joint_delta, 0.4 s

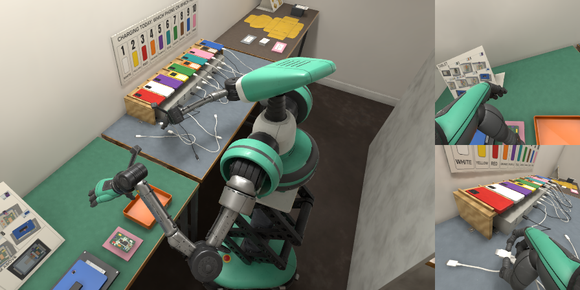R joints 80 21 -85 90 31 -103 145, 592 -69 71, 41 14 -90, 31 -95 0, 3, tips 18 34 106, 22 60 107, 7 45 63, -10 43 56, -22 42 51. L joints 6 54 33 124 53 -96 36, 436 428 203, 7 -16 -98, -91 -42 0, 96, tips 15 12 123, 21 -106 124, 4 -106 125, -13 -107 122, -28 -104 102. Torso joints 228. Base. Camera -66 763 1014, 27 -64 -72, -89 -45 6

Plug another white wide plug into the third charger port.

R491657520575514512499497t500507497i497492496m500501499r500501499l501499501 L500501500500500500500500 B500500500
